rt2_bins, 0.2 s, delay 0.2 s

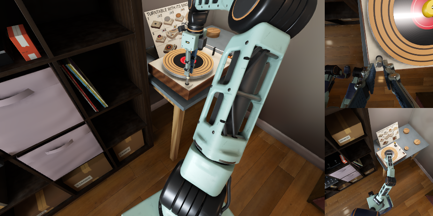R 471 -321 968, 0 1 -100, 36 -93 -1, 20. Base. Head -29 48. Camera -11 96 1391, 58 -33 -74, -49 -87 0

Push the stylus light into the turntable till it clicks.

0 128 128 128 128 128 128 255 128 128 128 128 128
